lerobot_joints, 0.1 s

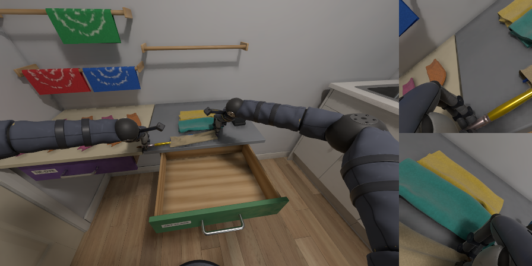R joints 96 27 -103 77 72 -51 53, 686 -89 821, -1 8 -100, 99 15 0, 0, tips 15 38 125, 25 50 125, 6 47 125, -10 41 60, -21 40 54. L joints 108 50 -118 112 50 -67 91, 585 249 822, 10 4 -99, -95 -28 -11, 5, tips 15 -36 125, 24 -56 126, 6 -56 126, -10 -43 56, -22 -42 51. Torso joints 533. Base. Head 0 39. Camera 136 0 1256, 78 0 -63, 0 -100 0
{"right_j1.pos": 96.0, "right_j2.pos": 26.7, "right_j3.pos": -103.4, "right_j4.pos": 77.2, "right_j5.pos": 71.8, "right_j6.pos": -51.4, "right_j7.pos": 53.0, "right_grip.pos": 0, "right_thumb_x.pos": 14.9, "right_thumb_y.pos": 38.5, "right_thumb_z.pos": 124.7, "right_index_x.pos": 24.5, "right_index_y.pos": 49.6, "right_index_z.pos": 125.4, "right_middle_x.pos": 6.3, "right_middle_y.pos": 46.8, "right_middle_z.pos": 124.8, "right_ring_x.pos": -10.1, "right_ring_y.pos": 41.3, "right_ring_z.pos": 60.2, "right_little_x.pos": -21.3, "right_little_y.pos": 40.1, "right_little_z.pos": 54.4, "left_j1.pos": 107.9, "left_j2.pos": 50.2, "left_j3.pos": -118.1, "left_j4.pos": 111.7, "left_j5.pos": 50.0, "left_j6.pos": -67.1, "left_j7.pos": 90.6, "left_grip.pos": 5, "left_thumb_x.pos": 14.7, "left_thumb_y.pos": -35.7, "left_thumb_z.pos": 125.5, "left_index_x.pos": 24.3, "left_index_y.pos": -55.7, "left_index_z.pos": 126.3, "left_middle_x.pos": 6.2, "left_middle_y.pos": -56.1, "left_middle_z.pos": 125.7, "left_ring_x.pos": -10.0, "left_ring_y.pos": -43.4, "left_ring_z.pos": 55.7, "left_little_x.pos": -22.1, "left_little_y.pos": -42.1, "left_little_z.pos": 50.7, "t1.pos": 533.2, "forward.pos": 0.0, "left.pos": 0.0, "turn_left.pos": 0.0, "pan.pos": 0.0, "tilt.pos": 39.0}

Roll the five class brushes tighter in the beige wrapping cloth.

{"right_j1.pos": 96.0, "right_j2.pos": 26.7, "right_j3.pos": -103.4, "right_j4.pos": 77.2, "right_j5.pos": 71.8, "right_j6.pos": -51.4, "right_j7.pos": 53.0, "right_grip.pos": 0, "right_thumb_x.pos": 15.1, "right_thumb_y.pos": 44.8, "right_thumb_z.pos": 123.7, "right_index_x.pos": 23.1, "right_index_y.pos": 45.2, "right_index_z.pos": 123.7, "right_middle_x.pos": 6.4, "right_middle_y.pos": 45.5, "right_middle_z.pos": 124.0, "right_ring_x.pos": -10.3, "right_ring_y.pos": 41.2, "right_ring_z.pos": 59.5, "right_little_x.pos": -20.9, "right_little_y.pos": 40.1, "right_little_z.pos": 54.4, "left_j1.pos": 107.9, "left_j2.pos": 50.2, "left_j3.pos": -118.1, "left_j4.pos": 111.7, "left_j5.pos": 50.0, "left_j6.pos": -67.1, "left_j7.pos": 90.6, "left_grip.pos": 0, "left_thumb_x.pos": 17.0, "left_thumb_y.pos": -53.6, "left_thumb_z.pos": 119.5, "left_index_x.pos": 22.3, "left_index_y.pos": -47.1, "left_index_z.pos": 123.2, "left_middle_x.pos": 5.7, "left_middle_y.pos": -49.3, "left_middle_z.pos": 122.7, "left_ring_x.pos": -10.3, "left_ring_y.pos": -42.8, "left_ring_z.pos": 55.8, "left_little_x.pos": -21.7, "left_little_y.pos": -42.1, "left_little_z.pos": 50.9, "t1.pos": 533.2, "forward.pos": -0.1, "left.pos": 0.0, "turn_left.pos": 0.0, "pan.pos": -0.1, "tilt.pos": 39.0}
